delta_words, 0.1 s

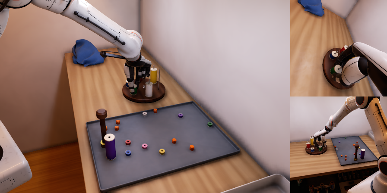R -51 541 956, 0 100 0, 17 0 98, 25, tips 21 43 177, 34 89 178, 9 89 178, -14 61 79, -31 60 72. Base. Camera 603, 0 53 85, 100 -1 0

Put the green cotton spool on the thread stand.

R right 0 close 15t500503499i500498499m500498500r500500500l501500500 B500500500
